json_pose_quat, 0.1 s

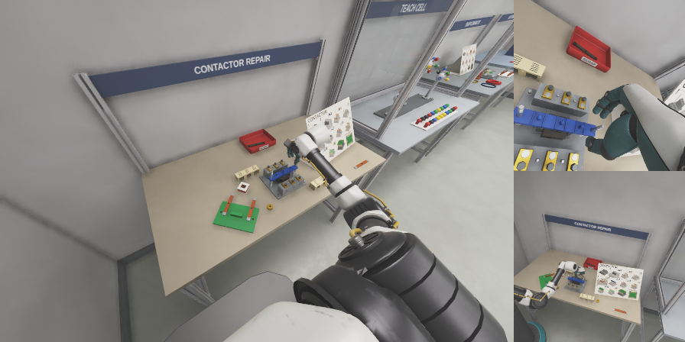R 496 -521 154, 0 0 -100, 96 -29 0, 38, tips 15 20 125, 24 73 126, 7 73 126, -10 40 66, -21 39 59. Base. Head -32 46. Camera 60 -48 709, 59 -36 -72, -52 -85 0
{"arm": {"position": [0.496, -0.521, 0.154], "rotation": [0.000, 0.804, 0.594, -0.001], "gripper": 0.038, "thumb": [0.015, 0.020, 0.125], "index": [0.024, 0.073, 0.126], "middle": [0.007, 0.073, 0.126], "ring": [-0.010, 0.040, 0.066], "little": [-0.021, 0.039, 0.059]}, "base": [0.000, 0.000, 0.000], "head": [-0.550, 0.801]}

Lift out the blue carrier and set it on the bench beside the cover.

{"arm": {"position": [0.502, -0.502, 0.152], "rotation": [0.000, 0.749, 0.662, -0.001], "thumb": [0.015, 0.021, 0.124], "middle": [0.007, 0.074, 0.125], "ring": [-0.010, 0.040, 0.065]}, "base": [0.000, 0.000, -0.001]}
